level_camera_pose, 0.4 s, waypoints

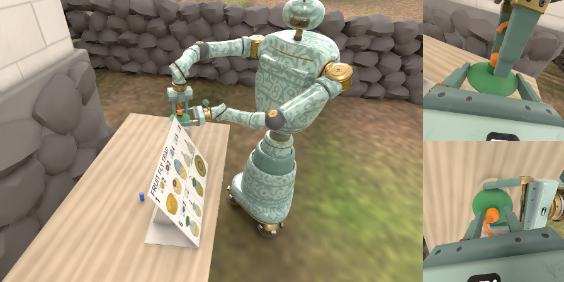R -121 635 1036, -1 100 0, 95 1 30, 47. L -124 673 1034, -98 10 -18, -18 -2 98, 98. Base. Camera 1631, 3 62 79, 100 -5 0
R470659509499600500595501530047 L469668509402510482482498598098 B500500500

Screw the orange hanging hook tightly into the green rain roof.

R470659509499600500579501562017 L469668508402510482482498598094
